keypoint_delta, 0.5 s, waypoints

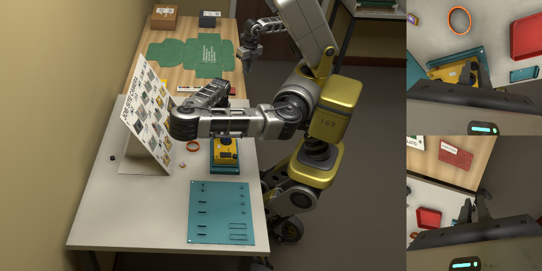R 232 819 1371, 0 100 0, 86 0 52, 14. L 84 870 990, 0 100 0, 51 0 86, 17. Base. Camera 942, 3 67 74, 100 -4 0

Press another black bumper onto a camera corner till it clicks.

R500500500 L500494500507500513493500487 B500500500
